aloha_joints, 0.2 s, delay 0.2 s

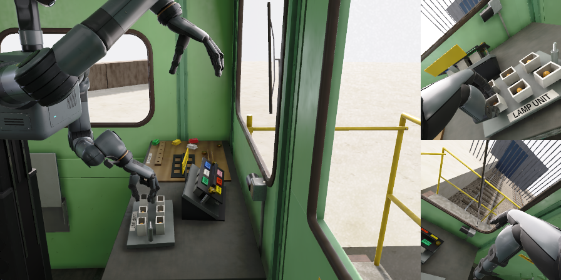R joints 80 65 -35 95 -108 100 -139, 562 -152 519, 0 0 -100, 100 0 0, 96, tips 17 -13 122, 29 106 123, 6 107 125, -18 107 121. L joints -6 12 -61 116 -33 -89 70, 370 -3 67, 1 -3 -100, -97 -22 0, 21, tips 16 -26 124, 25 -63 125, 6 -64 124, -14 -43 56. Torso joints 776. Base. Camera 655 -1095 639, -5 95 -31, 100 6 1
[-0.099, 0.217, -1.066, 2.028, -0.584, -1.551, 1.228, 0.22, 0.016, -0.026, 0.124, 0.025, -0.063, 0.125, 0.006, -0.064, 0.124, -0.014, -0.043, 0.056, 1.400, 1.129, -0.604, 1.654, -1.881, 1.739, -2.430, 1.00, 0.017, -0.013, 0.122, 0.029, 0.106, 0.123, 0.006, 0.107, 0.125, -0.018, 0.107, 0.121, 0.776, 0.000, 0.000, 0.000]

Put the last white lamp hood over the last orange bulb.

[-0.103, 0.221, -1.066, 2.010, -0.586, -1.530, 1.241, 0.06, 0.019, -0.044, 0.119, 0.024, -0.051, 0.122, 0.006, -0.058, 0.121, -0.013, -0.043, 0.056, 1.400, 1.129, -0.603, 1.654, -1.881, 1.739, -2.430, 1.00, 0.017, -0.013, 0.122, 0.029, 0.106, 0.124, 0.006, 0.107, 0.125, -0.018, 0.107, 0.121, 0.776, 0.000, 0.000, 0.000]
